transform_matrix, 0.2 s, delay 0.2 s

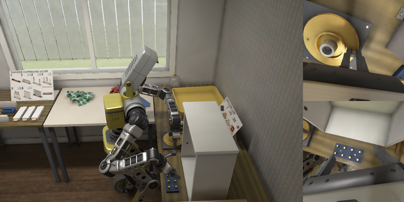R 187 -437 161, 55 15 -82, 26 -97 0, 110. L 315 -112 42, 0 0 -100, -14 -99 0, 17. Base. Camera -136 -1310 1231, 20 81 -55, 97 -24 -1
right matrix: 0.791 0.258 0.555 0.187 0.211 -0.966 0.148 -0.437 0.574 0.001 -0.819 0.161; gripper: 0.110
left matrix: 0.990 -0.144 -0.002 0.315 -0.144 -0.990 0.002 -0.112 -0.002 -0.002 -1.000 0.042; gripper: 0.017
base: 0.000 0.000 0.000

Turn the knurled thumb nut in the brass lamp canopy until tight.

right matrix: 0.791 0.258 0.555 0.188 0.211 -0.966 0.148 -0.437 0.574 0.000 -0.819 0.162
left matrix: 0.972 -0.235 -0.002 0.315 -0.235 -0.972 0.002 -0.113 -0.002 -0.002 -1.000 0.042; gripper: 0.009
